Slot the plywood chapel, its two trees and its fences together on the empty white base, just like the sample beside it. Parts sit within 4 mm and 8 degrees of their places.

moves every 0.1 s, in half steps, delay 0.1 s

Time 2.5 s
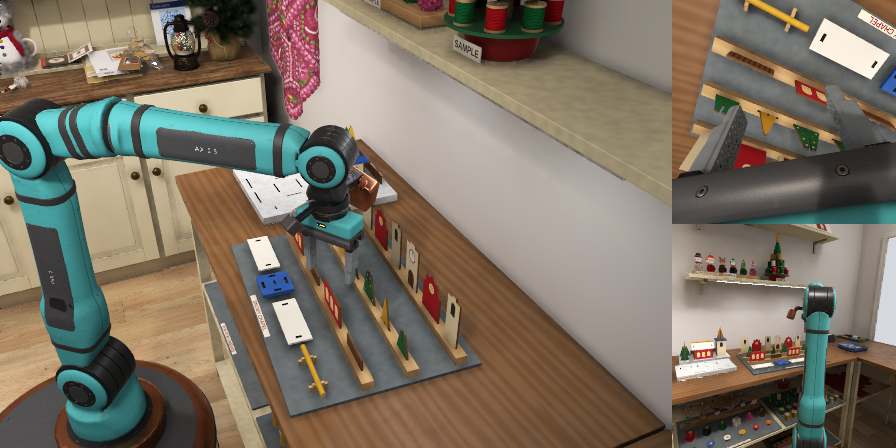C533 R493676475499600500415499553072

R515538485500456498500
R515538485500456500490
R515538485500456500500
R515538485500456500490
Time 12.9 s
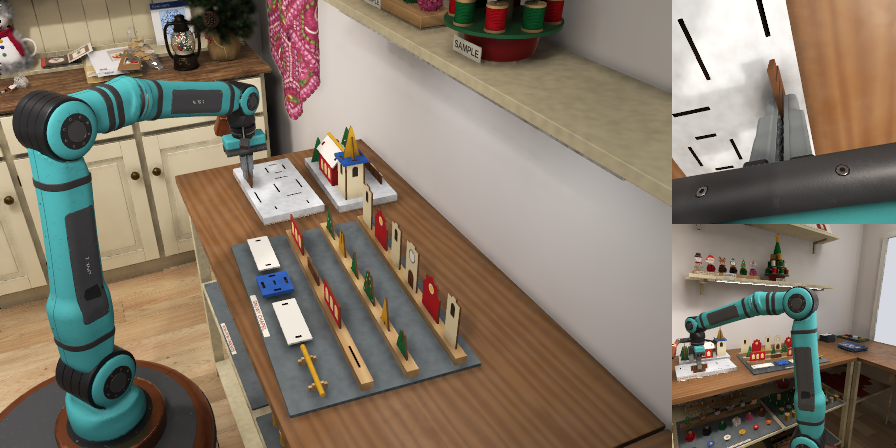C533 R434715640500600500408500462003

R498510498
R498512498
R500510498
R500510498
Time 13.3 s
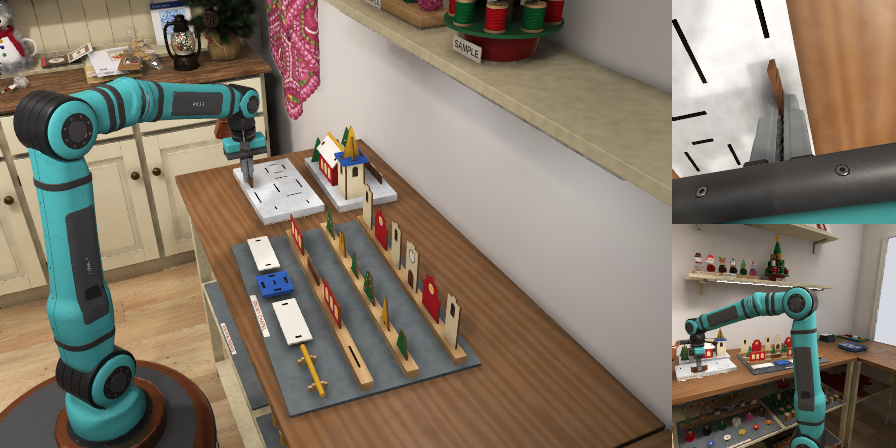C533 R434717640501600500408500462003

hold
R498502498
hold
hold
R498498498500500502514
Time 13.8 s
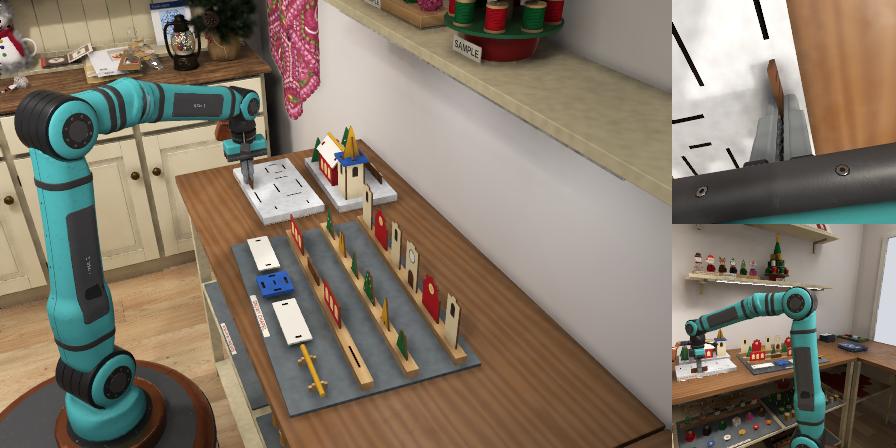C533 R434718640500600500408500462003

hold
hold
R500496498
hold
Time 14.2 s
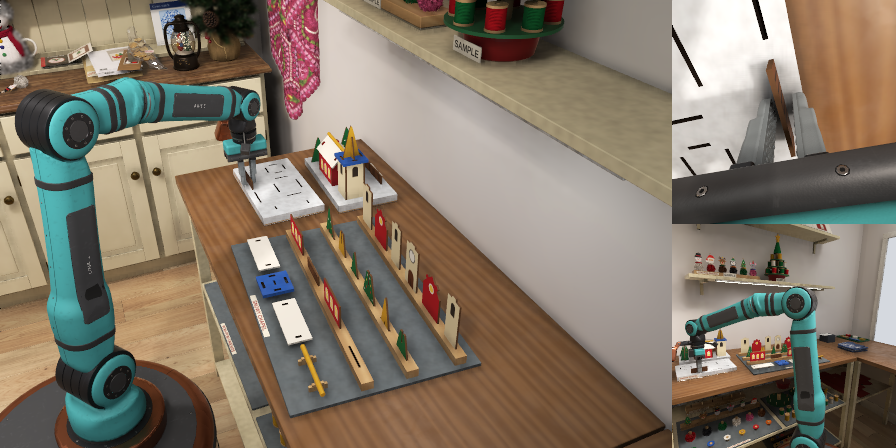C533 R434718640499600500408499462017

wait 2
R500484498
R500468496
R501452494
R505448486
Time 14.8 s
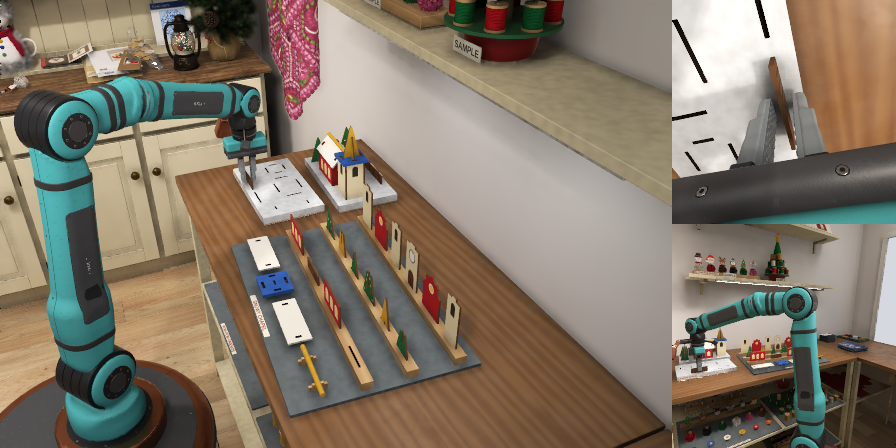C533 R434715640499600500408499462017

R516450463
R526456436500502498503
R537460409
R546466394500502500500
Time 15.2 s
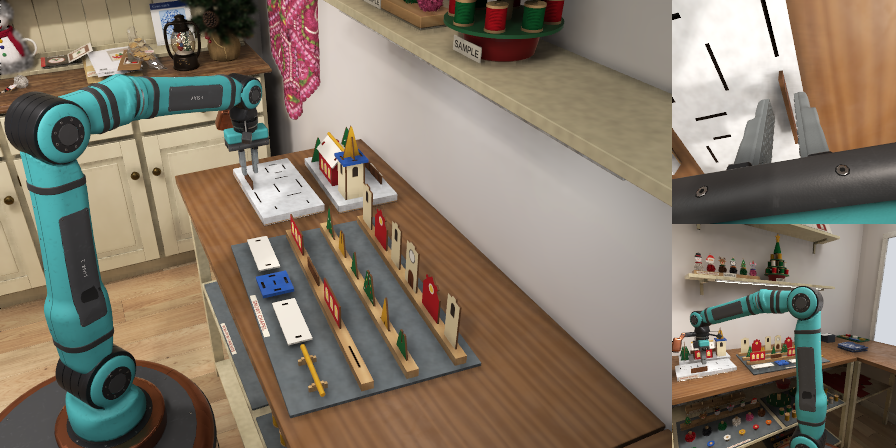C533 R437707633500600500407500462020

R551470386500502500500
R552474382500502500500
R550474380
R550476380500502500500
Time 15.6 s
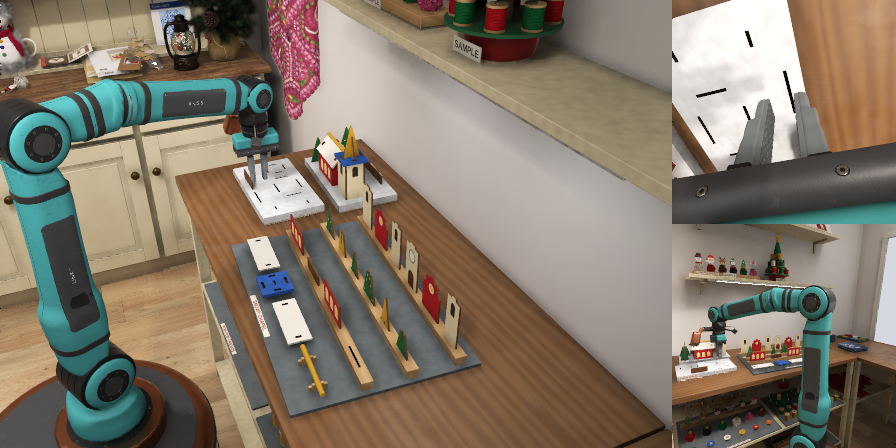C533 R446702613500600501407500463020

R552478380
R552480380498504500503
R552480380
R552482382
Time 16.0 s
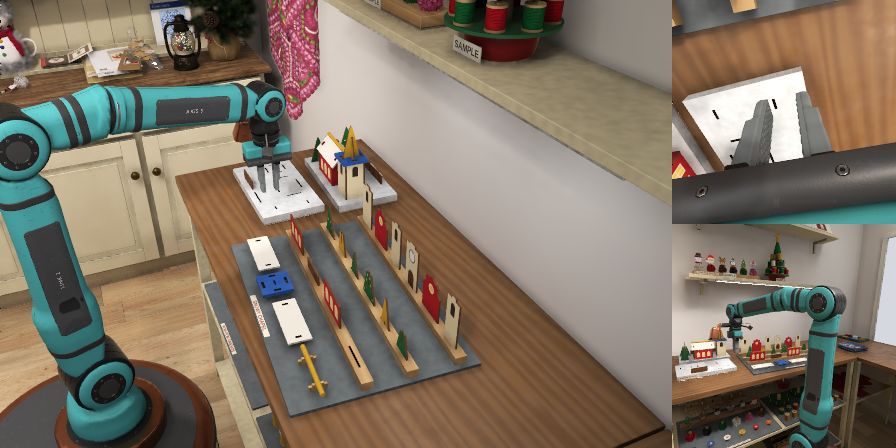C533 R454699595499600501407499464023

R552486382498502498500
R552488380
R552492378
R552496378498502500500
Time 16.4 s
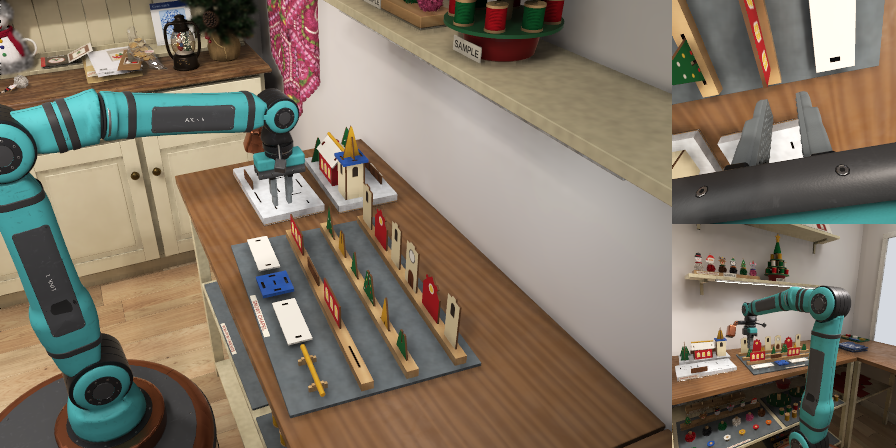C533 R464696571500600501406500466023

R552502380498504500500
R552510380
R550520382
R547532386498502498500
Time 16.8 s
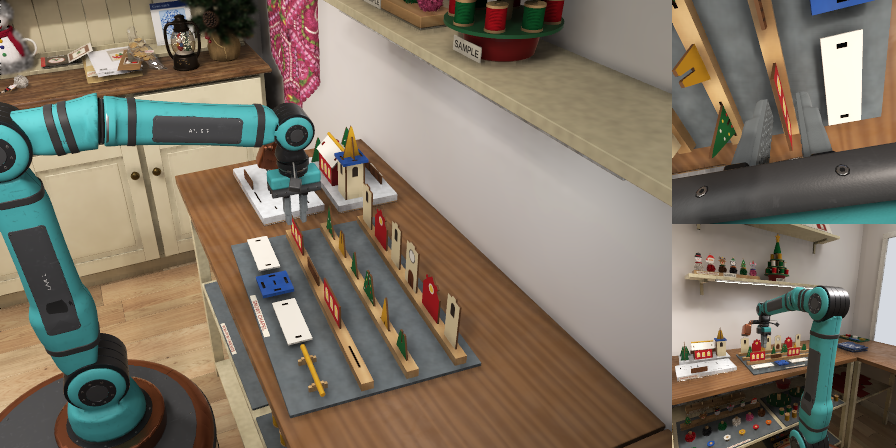C533 R474697550499600501405500467023

R544540398
R537546413498502500500
R526544442
R513538467
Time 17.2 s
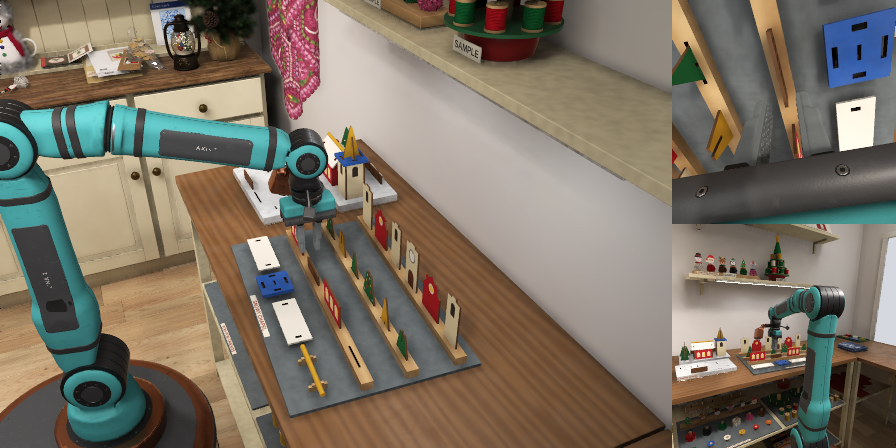C533 R481704533499600501405500468023

R503522488
hold
hold
hold
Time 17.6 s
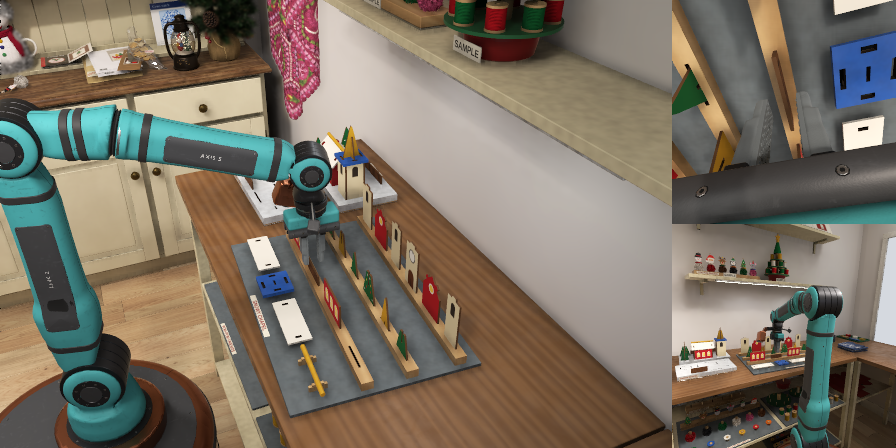C533 R482708530499600500405499468023

R498498500
hold
R496500502
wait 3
R498506500
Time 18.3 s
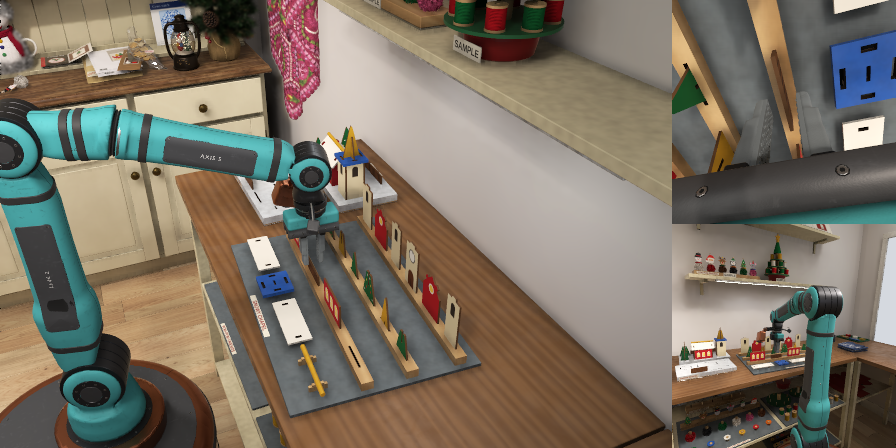C533 R482708531499600500405500468023

R498516500
R498532500
R498542500
R498540500
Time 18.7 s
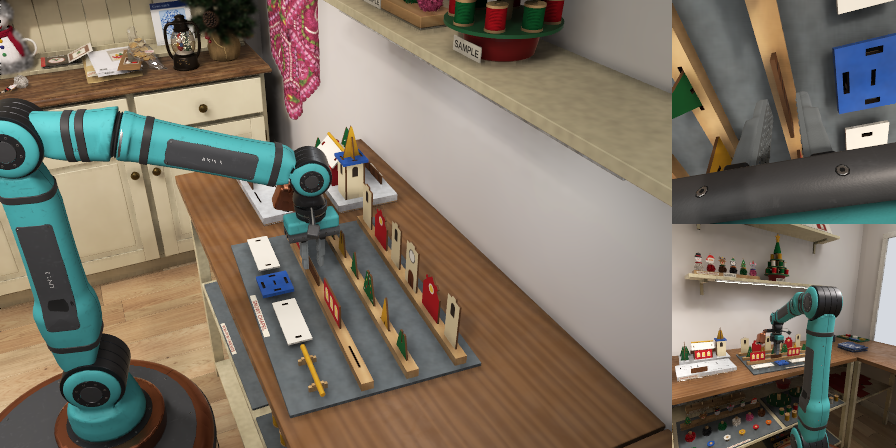C533 R482712531499600500405499468023

R498530500
hold
hold
hold
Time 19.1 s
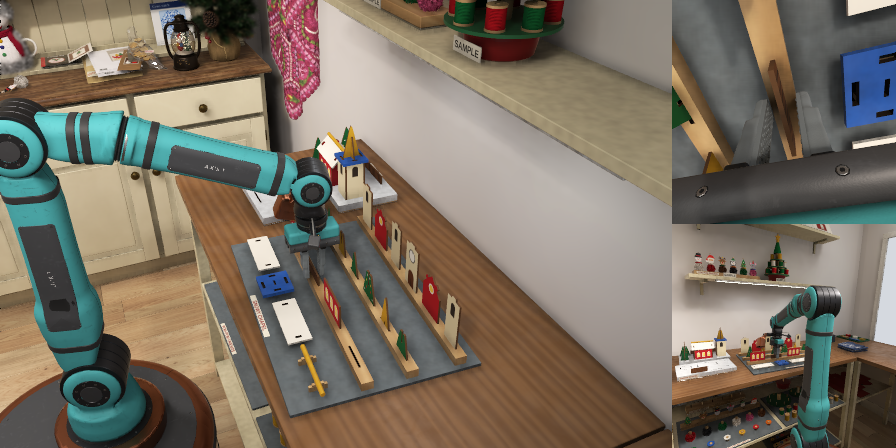C533 R482718531499600500405499468023

R498498502500500498477
hold
hold
R498498500
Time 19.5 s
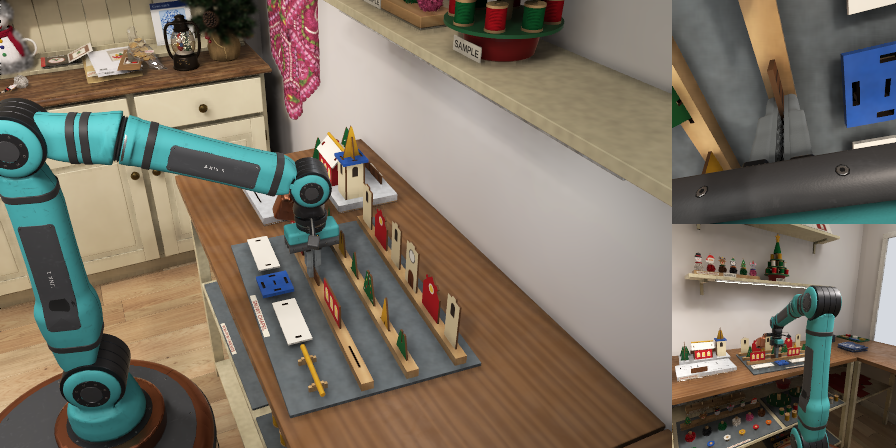C533 R482718531500600500405500468003

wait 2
R498482500
R496466500
R492446503
R481436510
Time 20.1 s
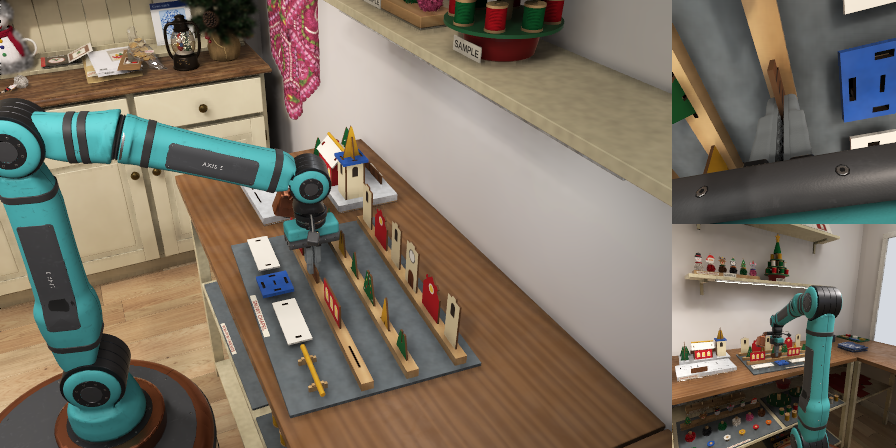C533 R482714531500600500405500469003

R455440532
R427452551
R405470569500498500500
R402484581
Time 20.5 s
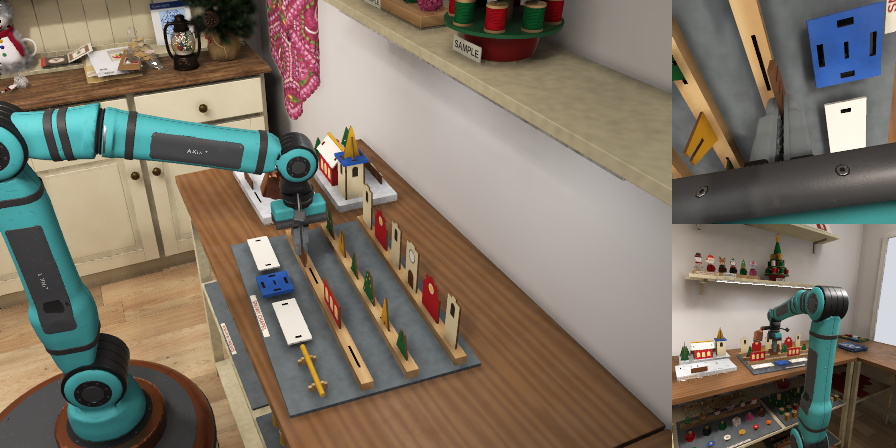C533 R474705537500600500405500469003

R410494596502496502500
R423498607502496502500
R437498614
R444500619502498500500
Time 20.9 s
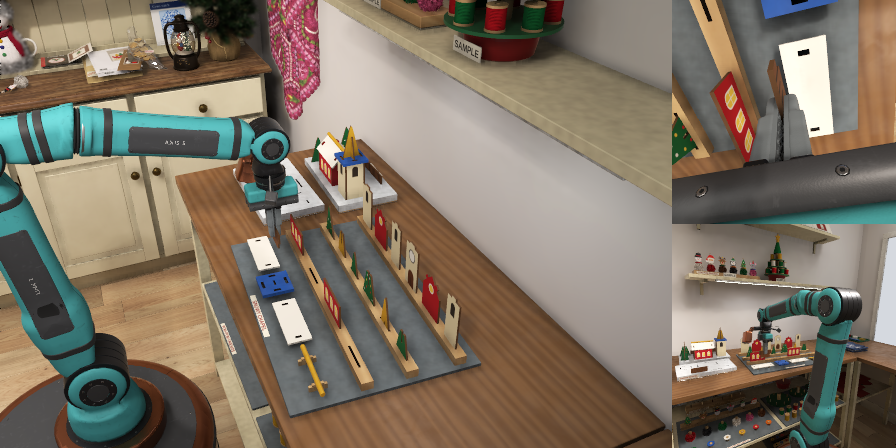C533 R459704554500600499406500467003

R452500624502496500500
R460500627
R465500629502496502500
R467498629
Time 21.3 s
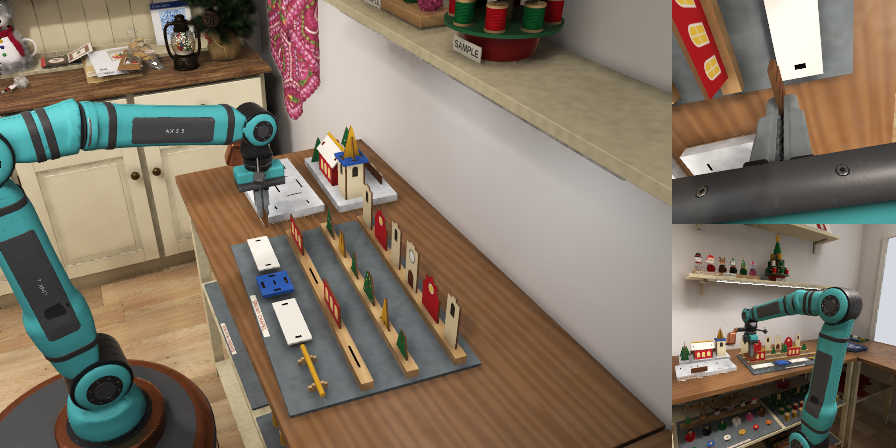C533 R451704576500600499406500465003

R469498632502498500500
R473500632502496500500
R475502630
R478506626
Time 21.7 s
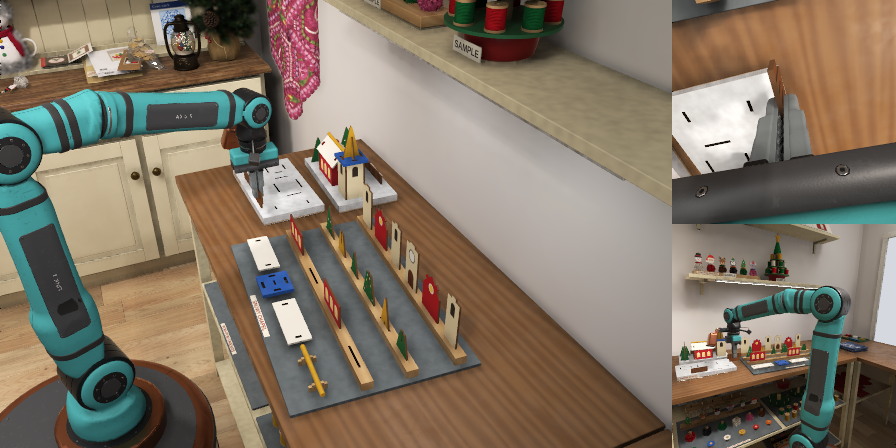C533 R445704599500600499407500463003

R479512612502498500500
R483518595
R488524561
R495528530
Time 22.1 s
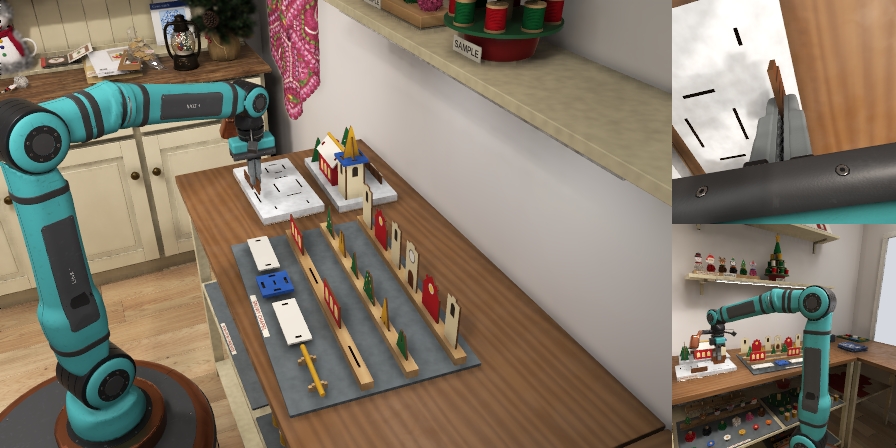C533 R442706618500600500407500462003

R497520508
hold
R500500500
hold
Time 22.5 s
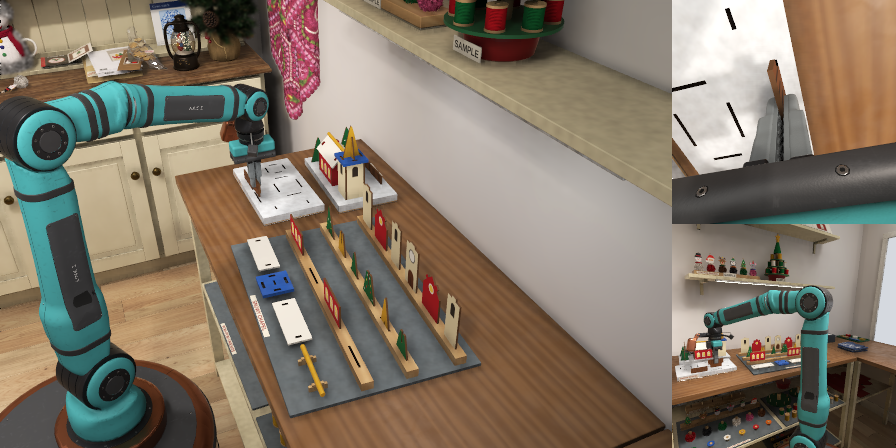C533 R442710620500600500407500462003

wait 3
R500498498
R500498496
hold
hold
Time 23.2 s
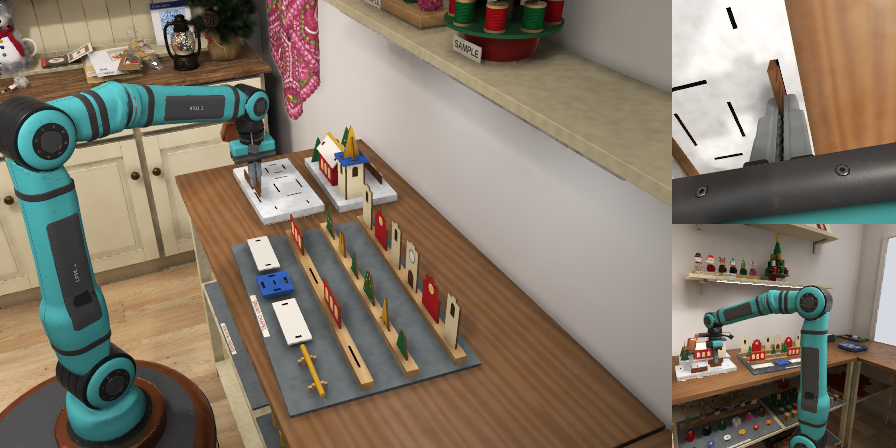C533 R442710620500600500407500462003

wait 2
R500502500
R500506500
R500510498
R498512498
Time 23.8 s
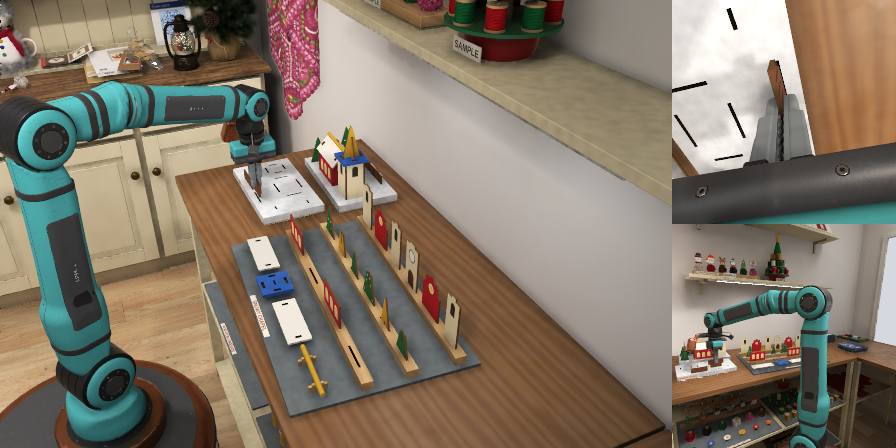C533 R442710620500600500407500462003

R498512498
R498512498
R500512498
R500512498
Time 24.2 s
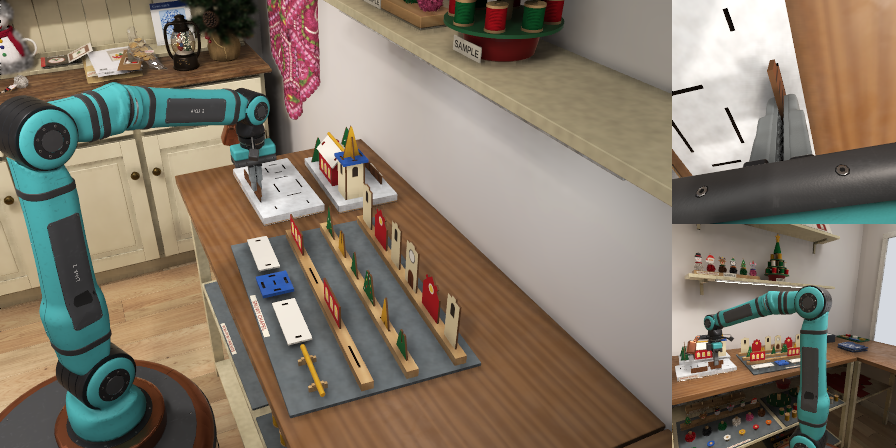C533 R442713620500600500407500462003

R500512498
R498510500
R498510500
R498510498
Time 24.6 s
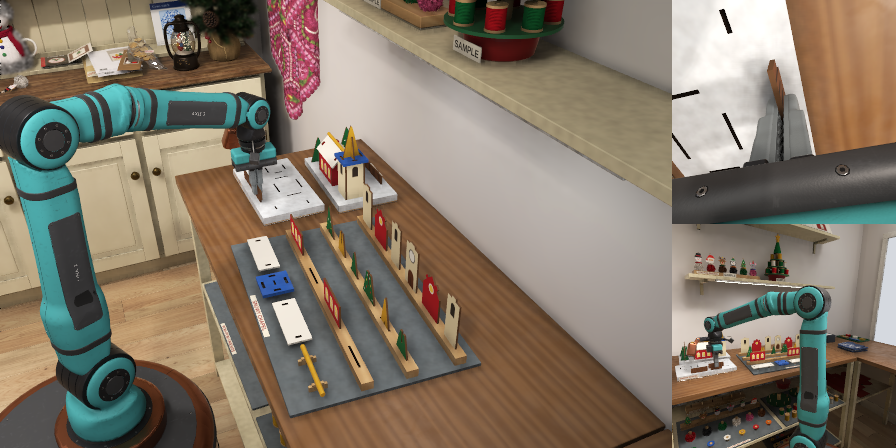C533 R442715620500600500407500462003

R498512498
R498510498
R498506498
R500502498
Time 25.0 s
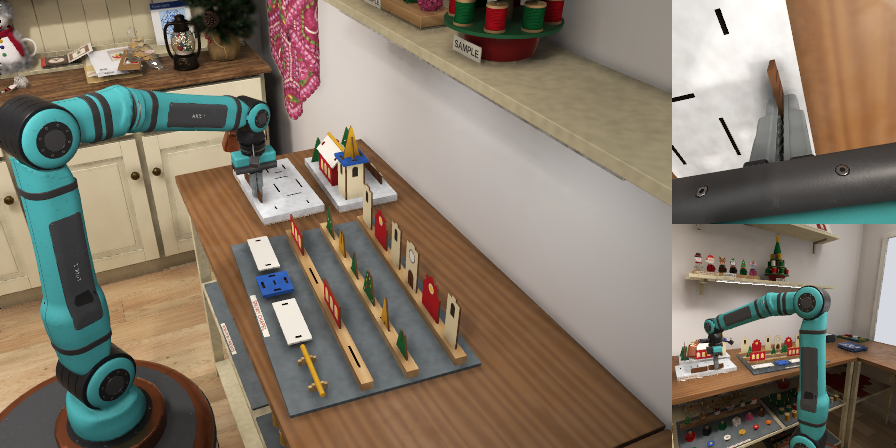C533 R442717620500600500407500462003

hold
hold
R498498498500500500514
hold
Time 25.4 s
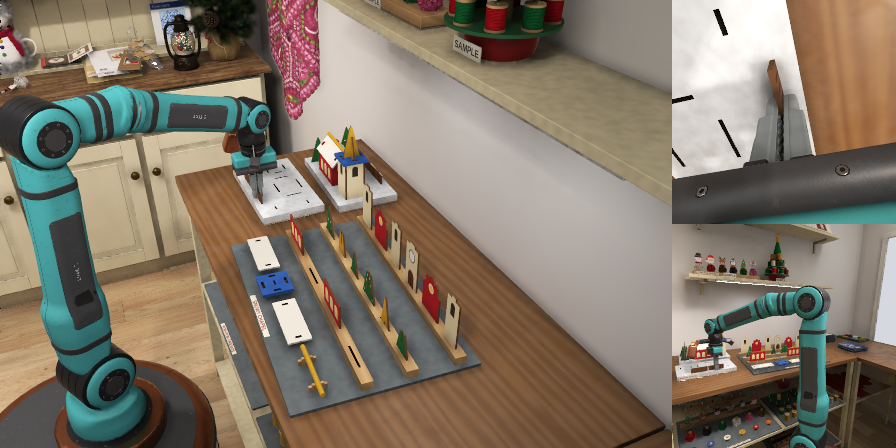C533 R442718620500600500407500462003

hold
hold
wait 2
R500482500
R500466498
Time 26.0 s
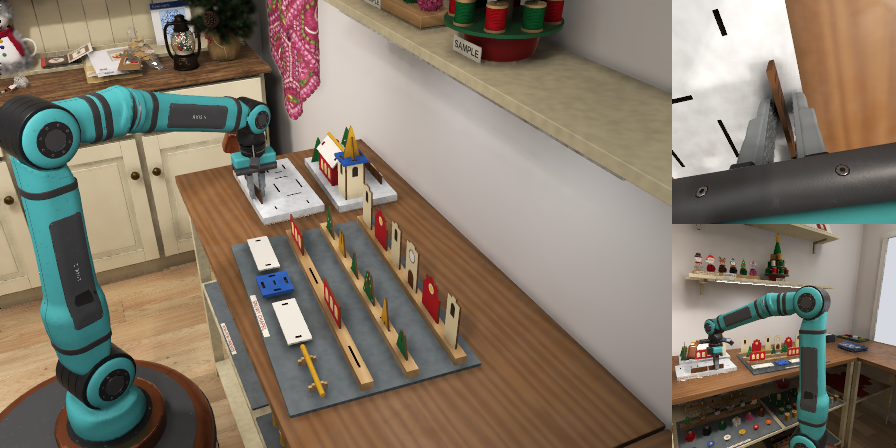C533 R442718620500600500407500462017

R503446492
R508436479
R523434452
R537442425500502500503
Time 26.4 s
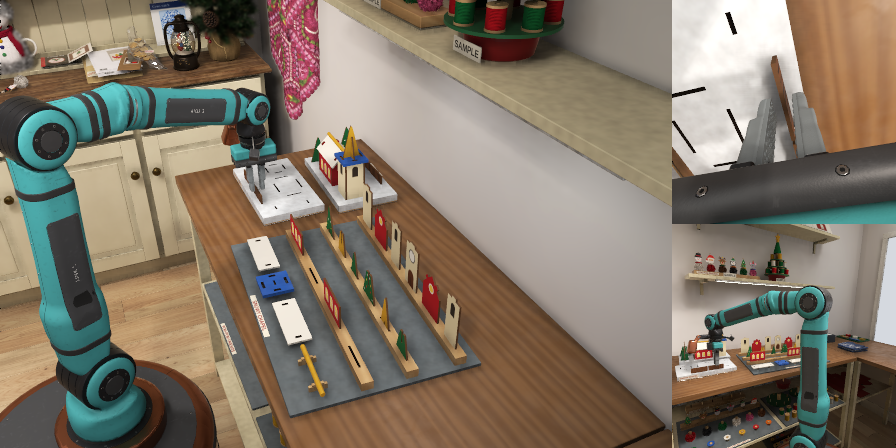C533 R443711619500600500407500462017

R550454402500504500500
R555464391500504500504
R557472387498504500500
R557476385498504500500
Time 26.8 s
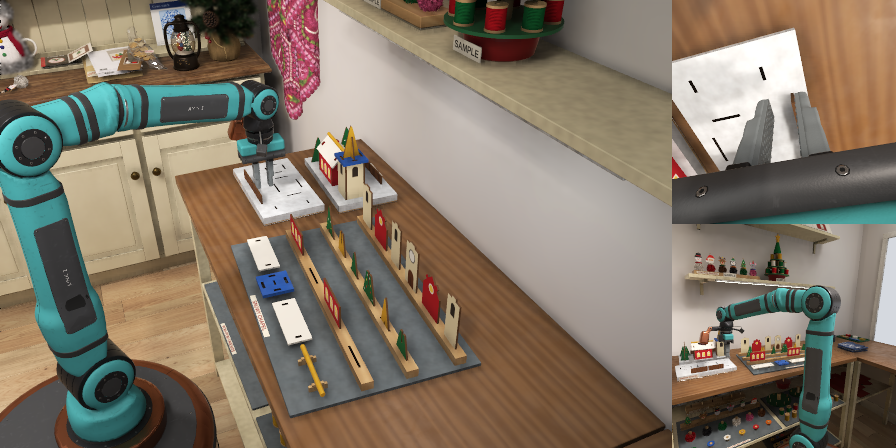C533 R450702604499600501407500464021

R557480385498506498500
R558484383
R558486383498504498503
R557490387498504500500
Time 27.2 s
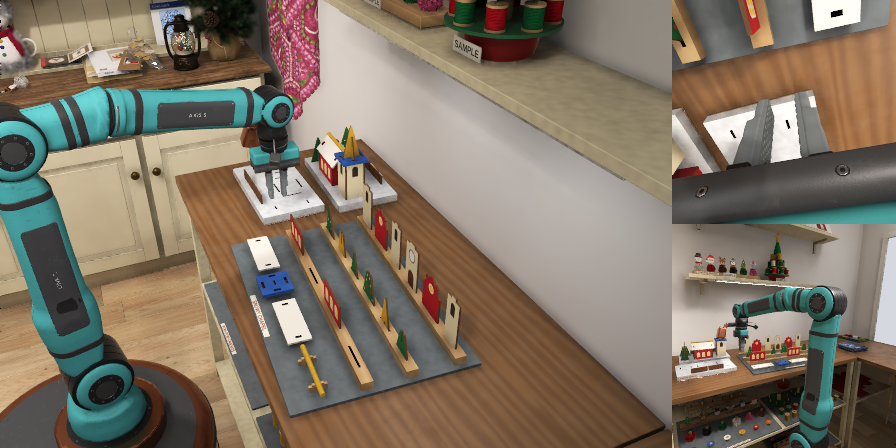C533 R461698584500600501406500466021

R552496401498504500500
R542504418
R528514444
R513520469
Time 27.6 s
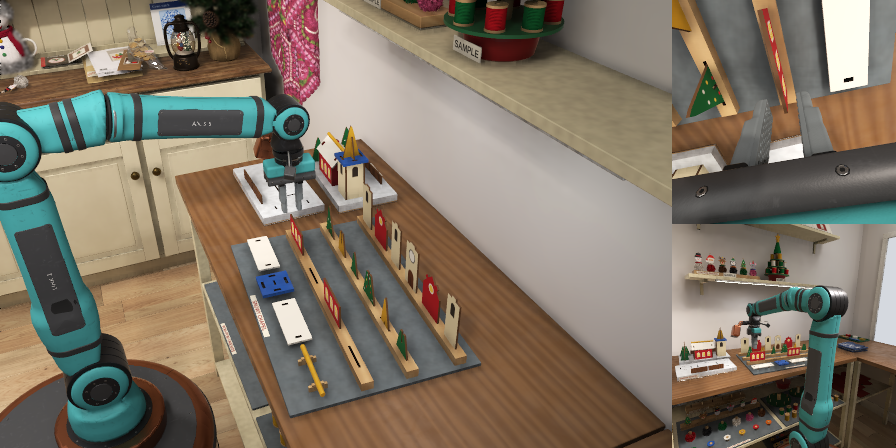C533 R470697566499600501405500468024

hold
hold
R498500500500502500500
hold
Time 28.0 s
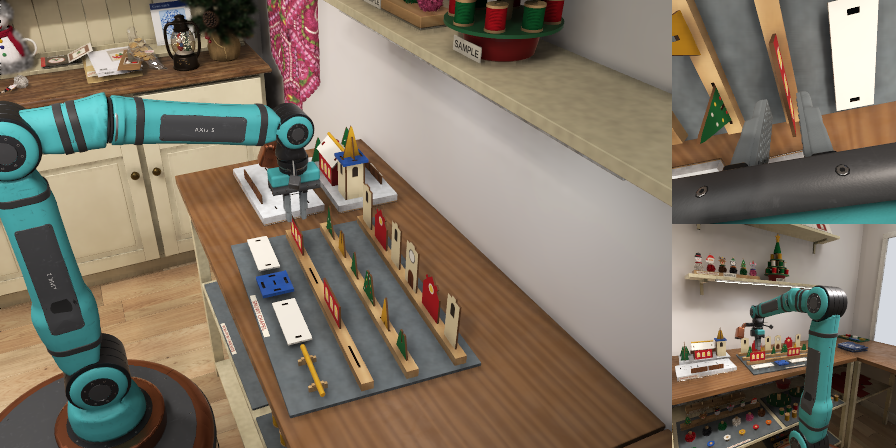C533 R472700562500600500405500468024

hold
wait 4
R496498500
hold
hold
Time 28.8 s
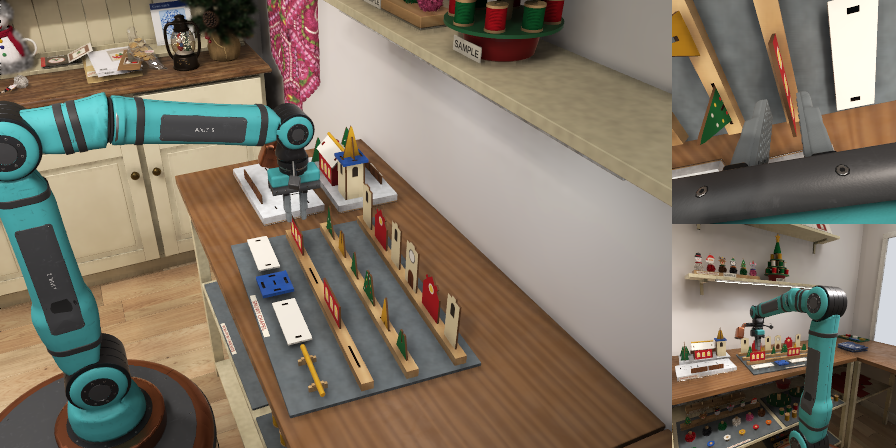C533 R472700562500600500405500469024

hold
R498512500
R498528500
R498548500
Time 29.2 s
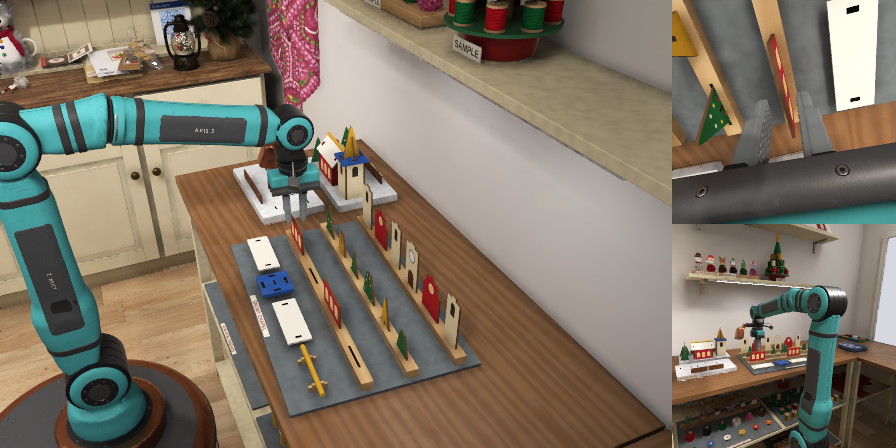C533 R472702562500600500405500469024

R498560498
R498558498
R498544500
R498524500
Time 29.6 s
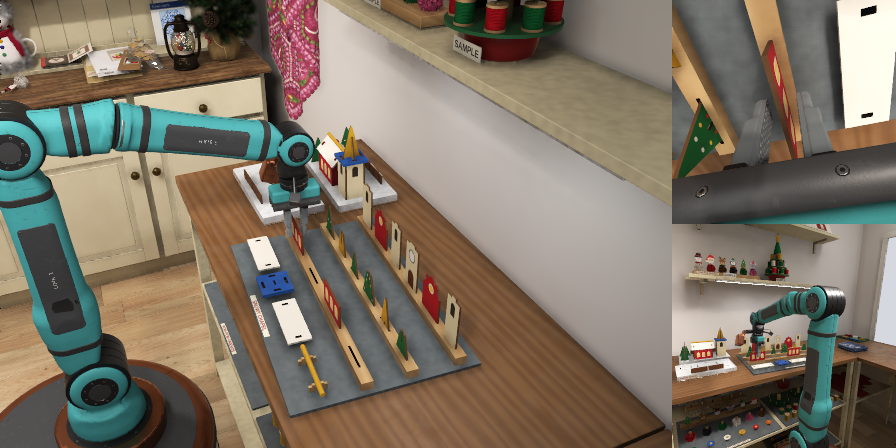C533 R472712562499600500405500469024

R498510500
hold
R498498500500500500476
R498498500
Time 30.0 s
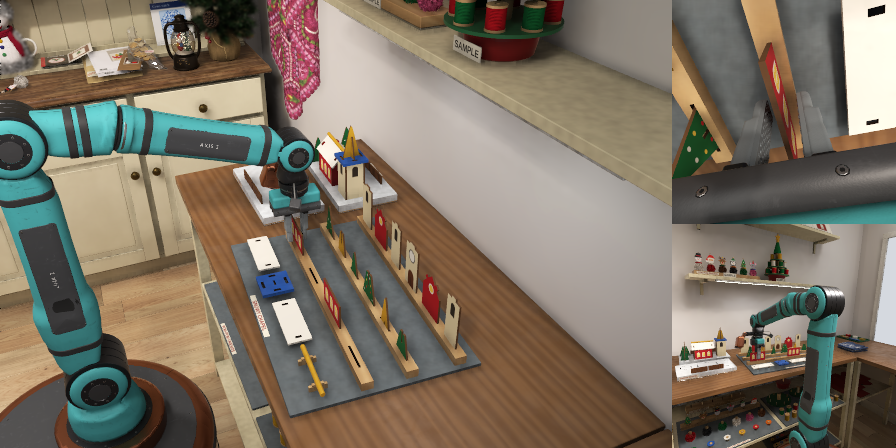C533 R472714562500600500405500469024

hold
hold
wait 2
R498484500
R498470500
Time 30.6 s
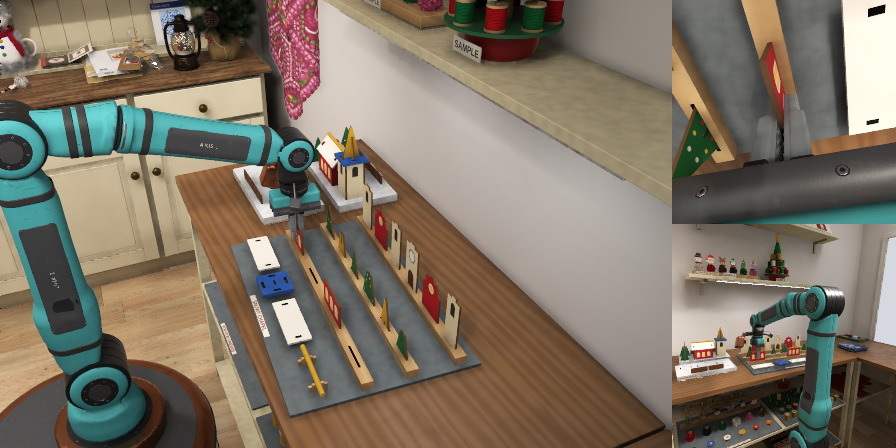C533 R472714562500600500405500469003

R497452506
R494442516
R487444547500498498500
R479454576500496500500
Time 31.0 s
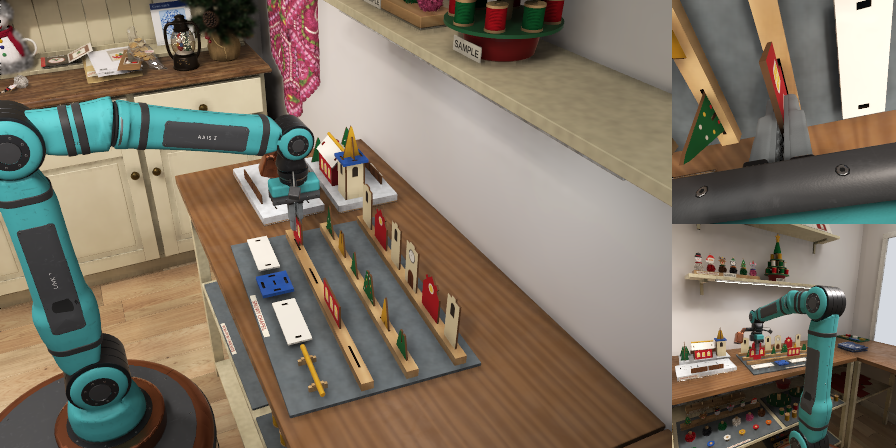C533 R471706564500600500405500469003

R472468602500496500500
R469478614500496500500
R466488619
R466494621502496500500
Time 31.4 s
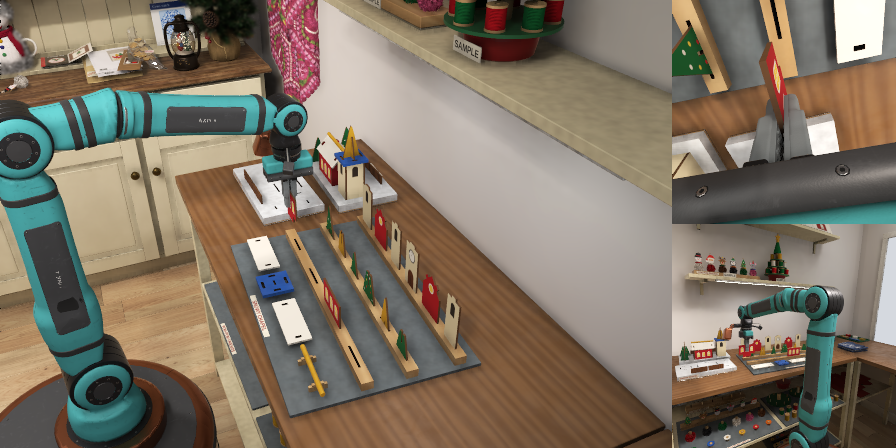C533 R467701582500600499406500467003

R466496621
R466498621502496500500
R468500621502496500500
R468502621502496500500
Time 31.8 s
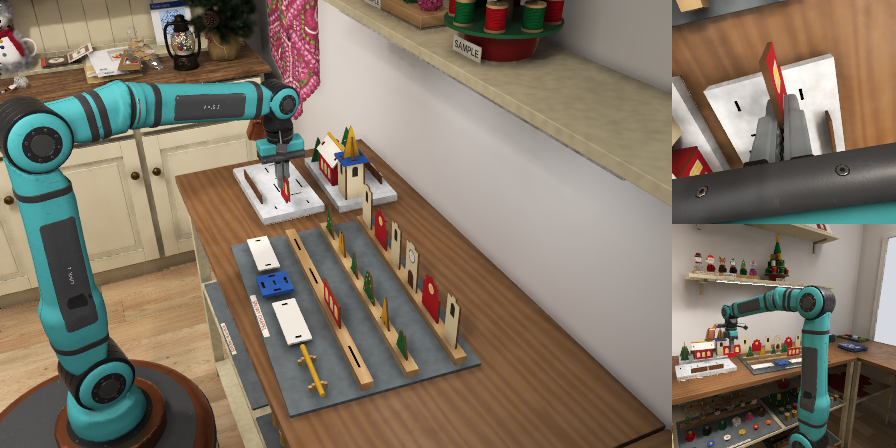C533 R461700603500600499406500465003

R468504619502496500500
R469506616
R472512600502496500500
R478518578
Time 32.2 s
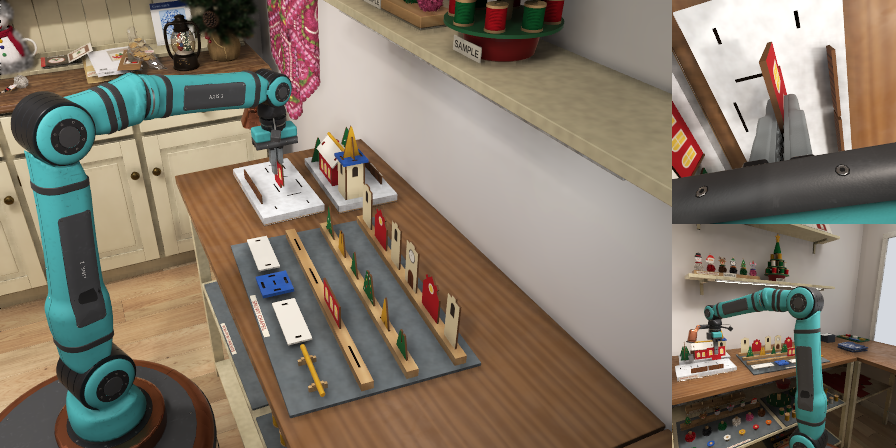C533 R456701624500600500407500463003

R485522547
R494524522
R497516506
hold
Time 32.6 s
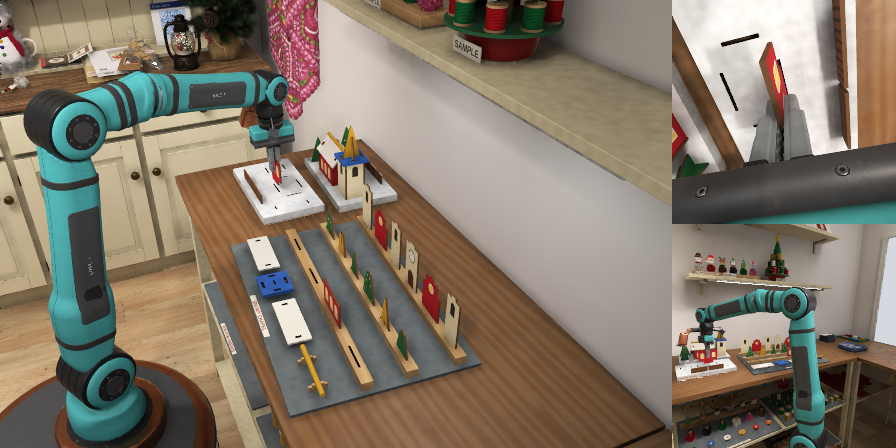C533 R454706633500600500408500462003

hold
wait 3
R500498496
hold
hold
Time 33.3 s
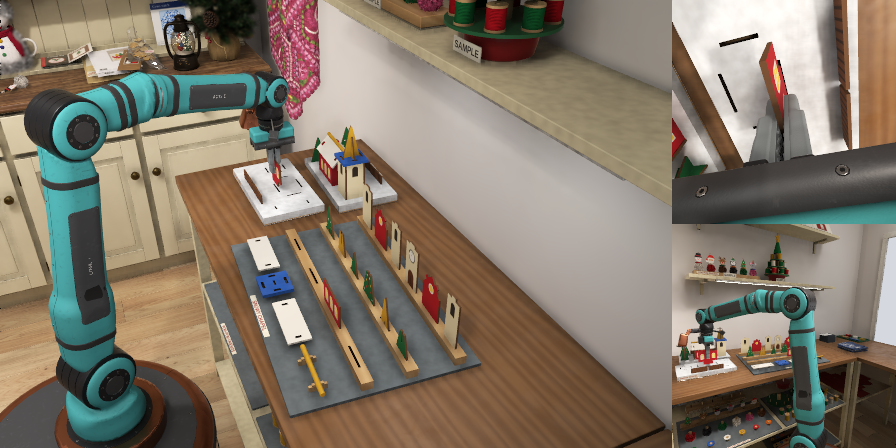C533 R454706633500600500408500462003

hold
R500498498
R500502498
R500506498
R500510500
R500510500
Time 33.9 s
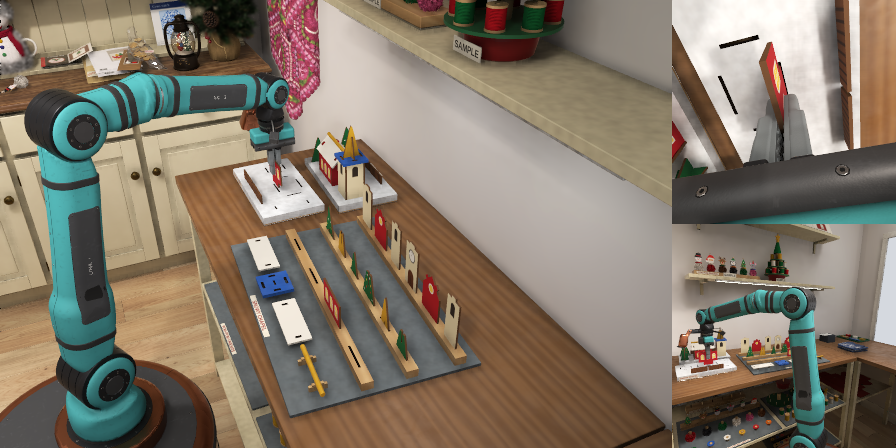C533 R454707633500600500408500462003

R498510500
R498510498
R498512498
R500512498
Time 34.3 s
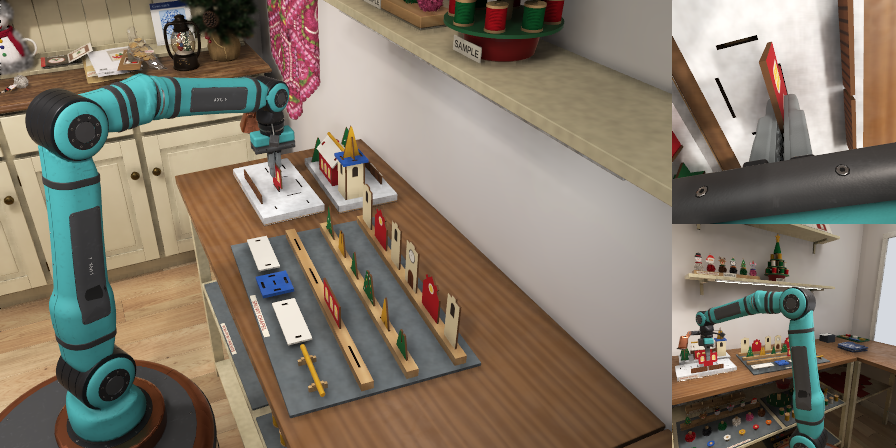C533 R454710633500600500408500462003

R500512498
R500512498
R500512498
R500512498
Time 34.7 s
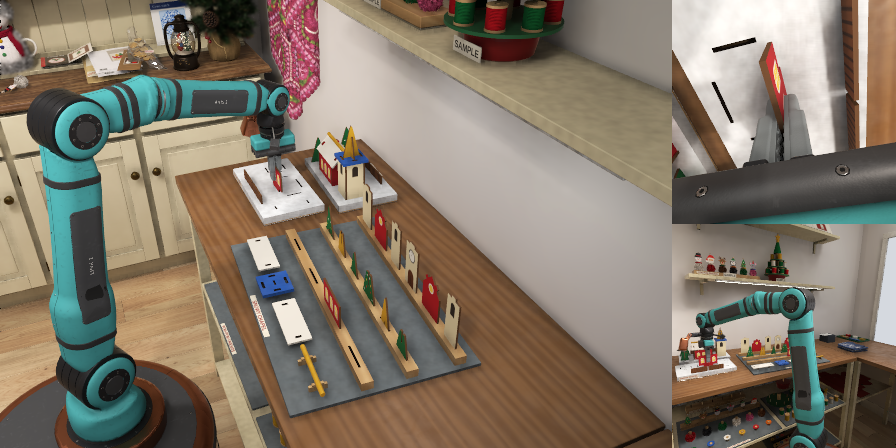C533 R454712633500600500408500462003

R500510498
R500510498
hold
hold
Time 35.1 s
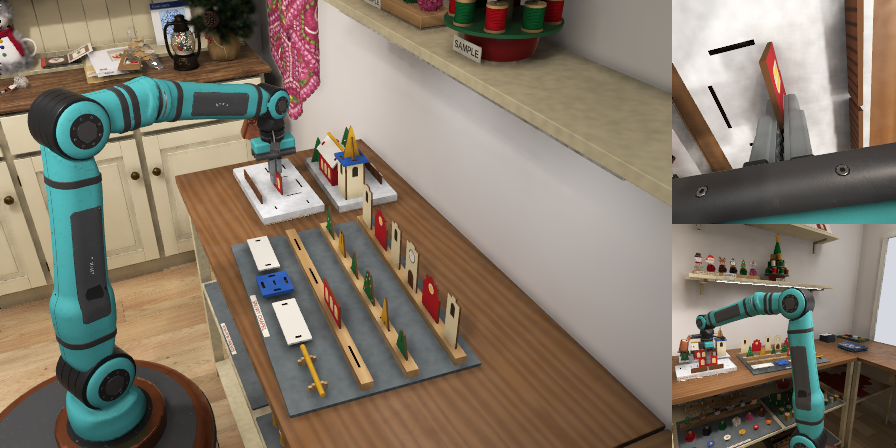C533 R454714633500600500408500462003

hold
R500498498500500500514
hold
hold
hold
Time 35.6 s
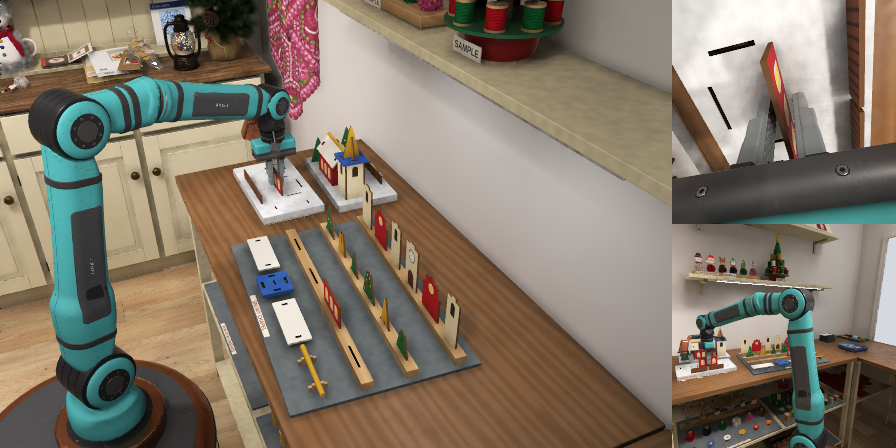C533 R454715633500600500408500462017

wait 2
R498482500
R498466498
R498442498
R501428494
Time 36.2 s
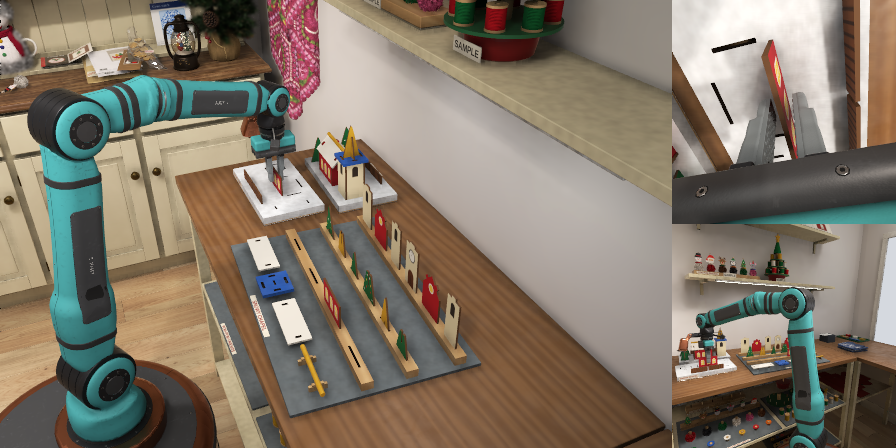C533 R454711633500600500408500462017

R506426475
R513436449
R522452416
R530466394500502500500
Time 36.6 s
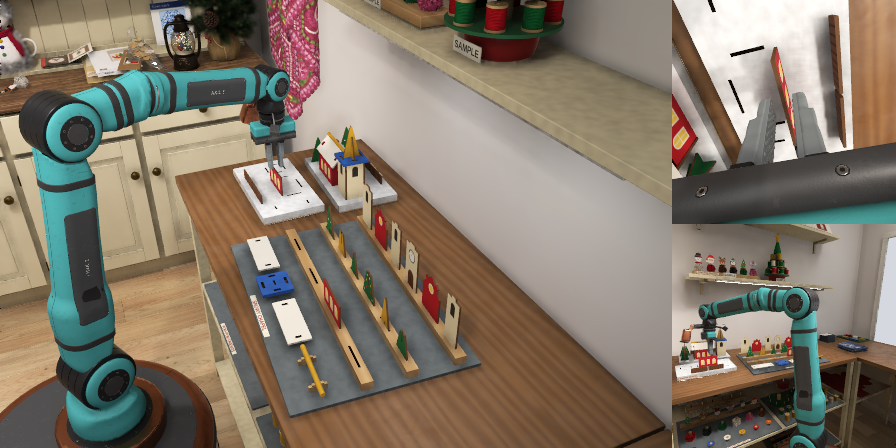C533 R455701629500600500408500462017

R534478381
R534488377500502500500
R534492375500502500500
R534496375498502500503
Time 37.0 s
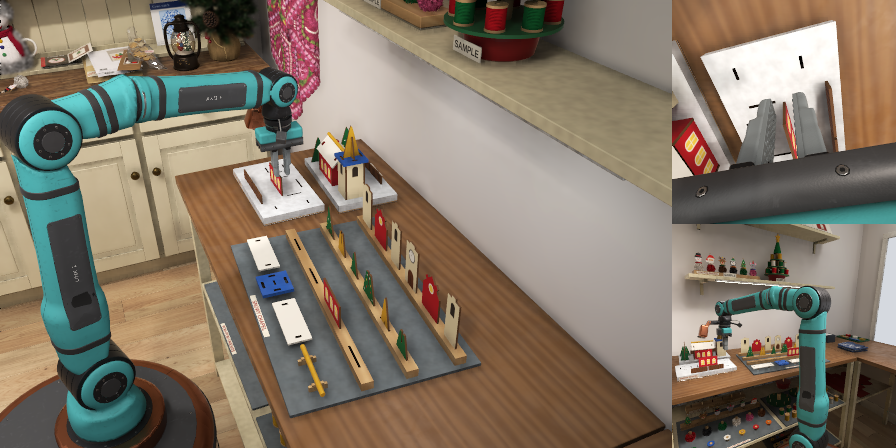C533 R461696607500600501407500463017

R536496373498502500500
R536498373498502500500
R534498373
R534498375498502500500
